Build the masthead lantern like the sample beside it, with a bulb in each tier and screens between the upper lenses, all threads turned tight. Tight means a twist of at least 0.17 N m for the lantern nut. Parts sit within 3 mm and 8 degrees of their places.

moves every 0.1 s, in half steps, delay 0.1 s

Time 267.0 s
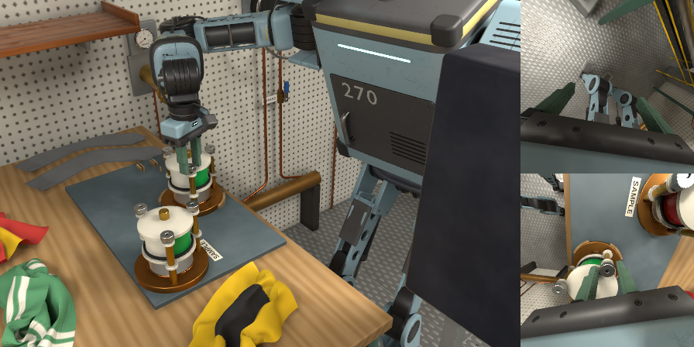C531 R458636489499600500448499415033e447584566 L594698452475596515412471537110e665637495

R500498500500382500500e500494502
R500500500500384500500
R500500500502384500500
R500500500502382500500e498494500
R500500500500382500500
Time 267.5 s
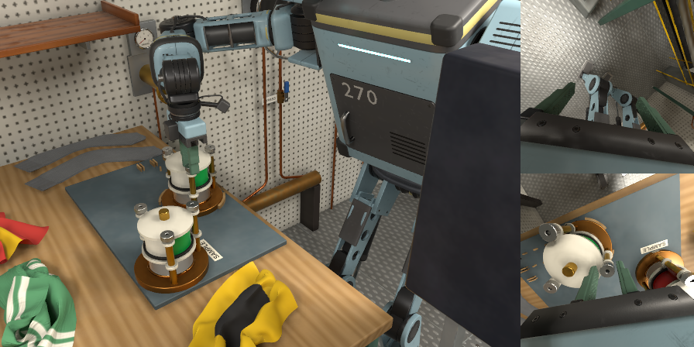C531 R458636489499600500559501420033e447583566 L594698452475596515412471537110e665637495

R500500502500386500500
R500498500500400500500
R500500500500424500487
R500500500500484500500e500494498
R500500500500546500500
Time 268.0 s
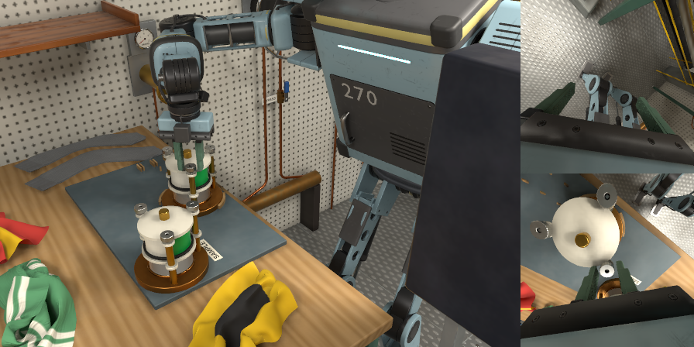C531 R458636490499600499600501492026e446583566 L594698452475596515412471537110e665637495

R500500498500588500500
R500500498500608500500
R500500500500616500495e500500500
R500500500498618500500
R500500500498618500500
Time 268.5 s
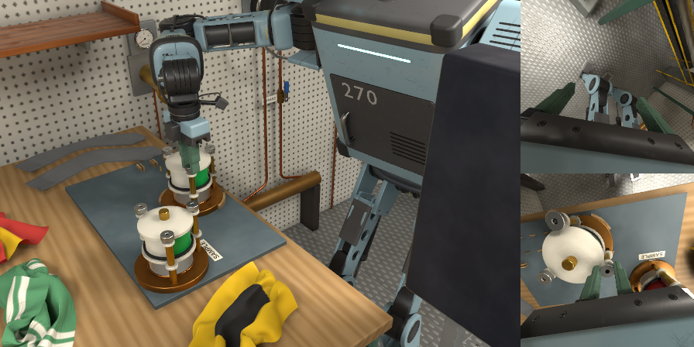C531 R458636490499600500557500418024e447583566 L594698452475596515412471537110e665637495

R500500500500618500500
R500500500500616500500e500502500
R500500500498618500500
R500500500500618500500
R500500500500618500500e500502500
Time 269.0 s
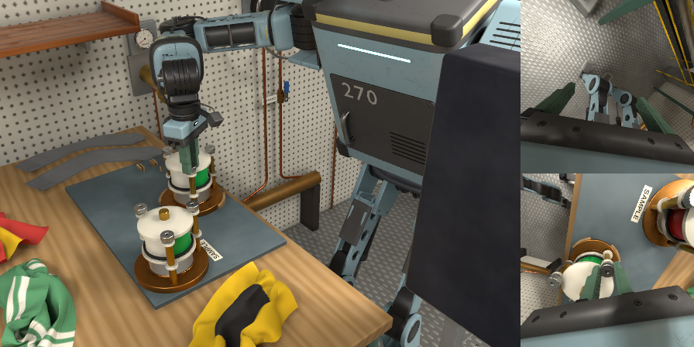C531 R458636489500600500454500411024e447584566 L594698452475596515412471537110e665637495

R500500500500616502500
R500500502500616502500
R500500502498618500500e500500502
R500500502498618500500
R500500502500618500500
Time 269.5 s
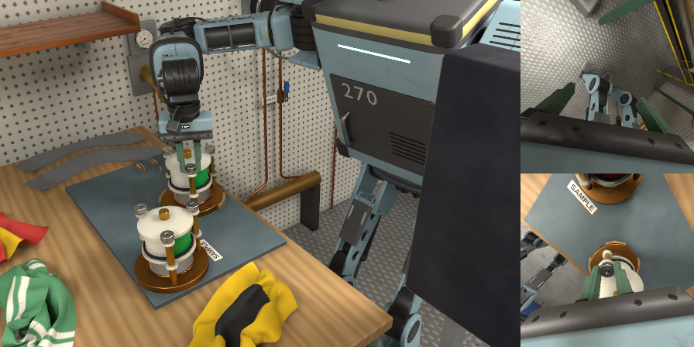C531 R458636489499600500401499488024e447585566 L594698452475596515412471537110e665637495

R500500502500618500500
R502500502500618500500e500500500
R502500502500616500500
R502500500500616500500
R502500500500616500500
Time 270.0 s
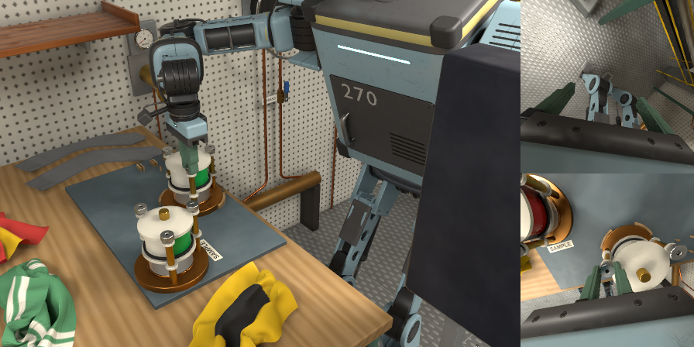C531 R458637489499600500452500588024e447585566 L594698452475596515412471537110e665637495

R502500500500618500500e500500500
R502500500498618500500
R502500500498618500500
R502500500500614500500
R502500500500600500500
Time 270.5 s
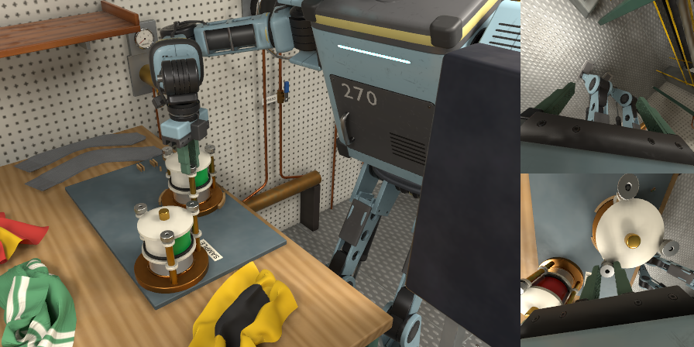C531 R458637490499600500555500584024e447587566 L594698452475596515412471537110e665637495

R502500500500580500500e500498500
R502500500500546500500
hold
R502500498500502502500
hold
